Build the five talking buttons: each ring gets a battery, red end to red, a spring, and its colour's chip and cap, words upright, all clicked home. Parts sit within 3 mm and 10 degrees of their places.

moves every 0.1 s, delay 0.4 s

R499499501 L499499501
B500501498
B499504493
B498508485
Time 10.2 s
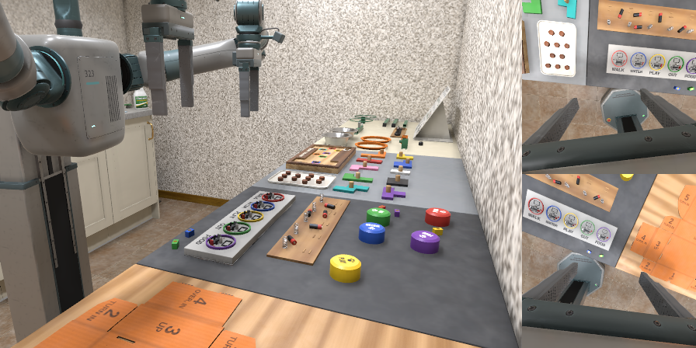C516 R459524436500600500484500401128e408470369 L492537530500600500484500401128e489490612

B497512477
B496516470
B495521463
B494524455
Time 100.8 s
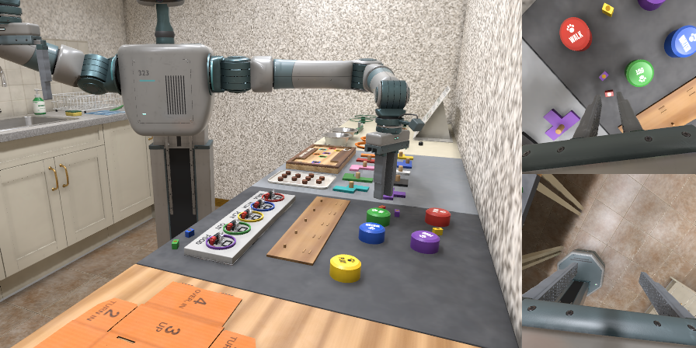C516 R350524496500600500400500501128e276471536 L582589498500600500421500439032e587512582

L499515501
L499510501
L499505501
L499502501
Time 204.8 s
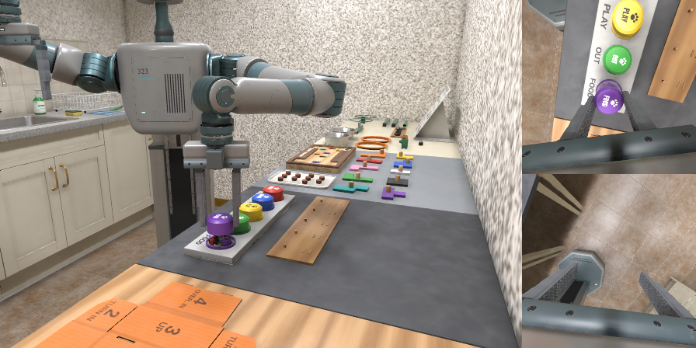C516 R349524496500600500400500501128e275470536 L478587441500600500600500497056e539523500

L500510501
L500510501
L500511501
hold
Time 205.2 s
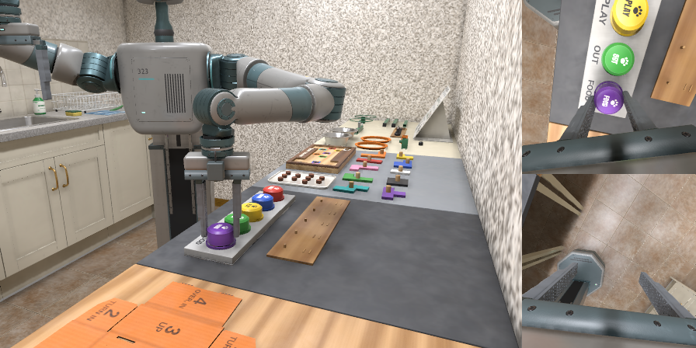C516 R349524496500600500400500501128e275470536 L478592441500600500600500497056e539525500

hold
L501508501
L501504501
L501501501
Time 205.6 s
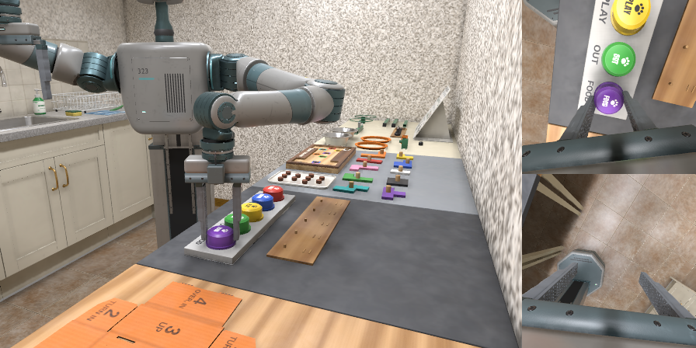C516 R349524497500600500400500501128e275470536 L478592441500600500600500497056e539526500

L501499501
L500498501
hold
hold
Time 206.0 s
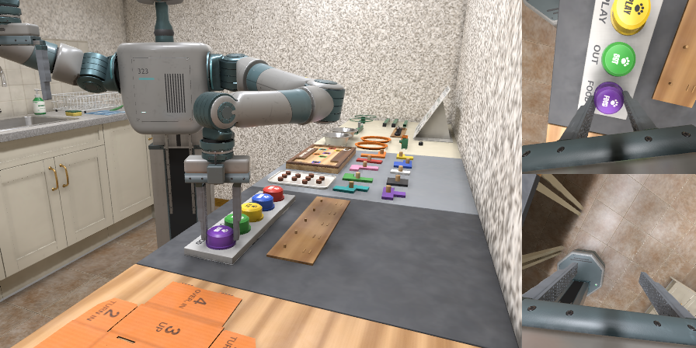C516 R349524497500600500400500501128e276470536 L478592441500600500600500497056e539526500

L500498501500500500510
L500498501500500500509
hold
hold
L501493501
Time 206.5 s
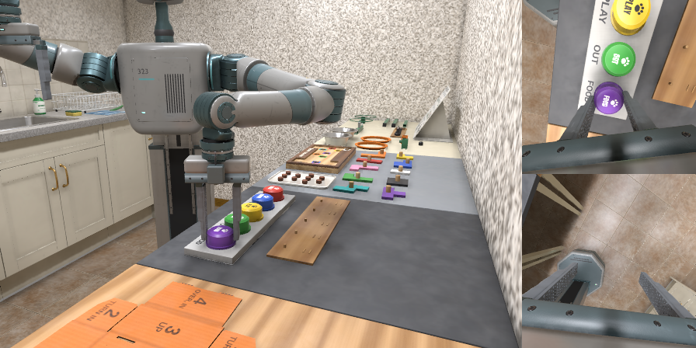C516 R349524496500600500400500501128e276470536 L478592441500600500600500497061e539526500

L501484501
L497473504
L490467511
L481461519500500500540
L472457527500500500540e493479493
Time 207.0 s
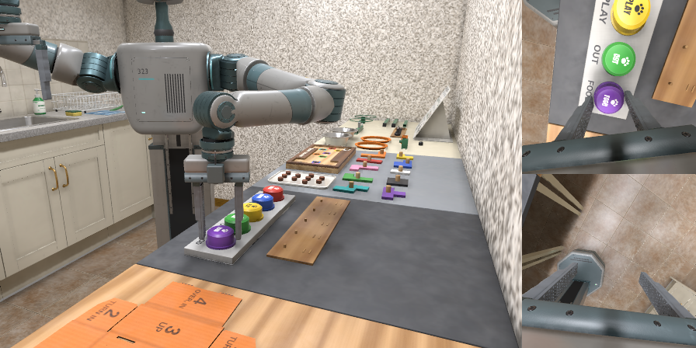C516 R349524496500600500400500501128e275470536 L478592441500600500600500497065e539525500

L467457531500500500540e489478491
L466460533500500500522
L468466532
L472473528
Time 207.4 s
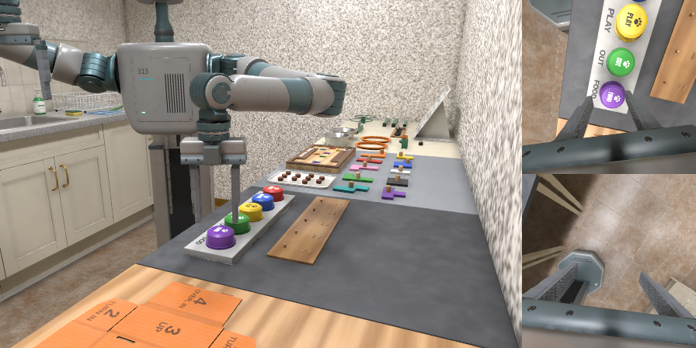C516 R349524496500600500400500501128e275470536 L474580445500600500600500498095e539519499

L478481523
L484491516
L491497511
hold
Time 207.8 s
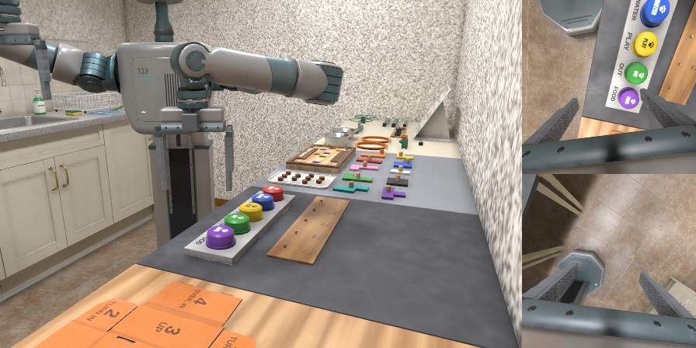C516 R349524496500600500400500501128e275470536 L462566456500600499600500498128e535512496

hold
hold
hold
hold
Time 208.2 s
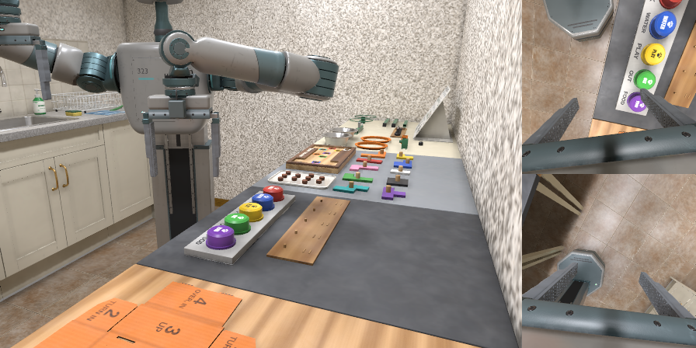C516 R349524496500600500400500501128e275470536 L456563461500600499600500498128e533511495

hold
hold
hold
hold
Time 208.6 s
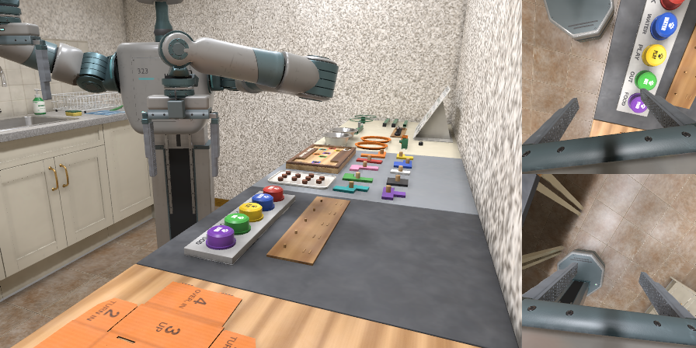C516 R349524496500600500400500501128e275470536 L456563461500600500600500498128e533511495

hold
hold
hold
hold
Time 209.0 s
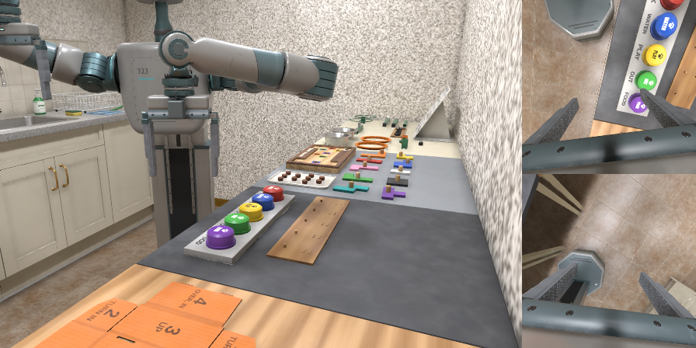C516 R349524496500600500400500501128e275470536 L456563461500600500600500497128e533511495

done
